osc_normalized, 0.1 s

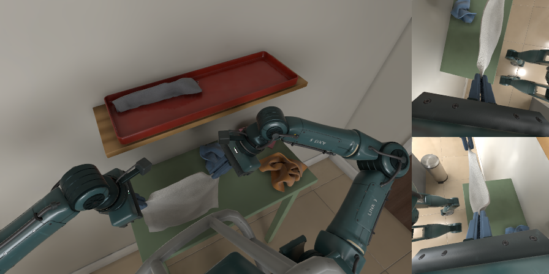R 367 -132 286, 17 57 -80, 98 1 22, 3. L 370 74 287, 20 -31 -93, -98 -1 -21, 4. Base. Camera 53 44 836, 60 -29 -75, -44 -90 -1

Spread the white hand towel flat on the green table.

[-0.041, -0.001, -0.039, 0.000, 0.000, 0.000, 0.93, -0.040, 0.013, -0.040, 0.018, 0.003, 0.002, 0.93, 0.000, 0.000, 0.000]
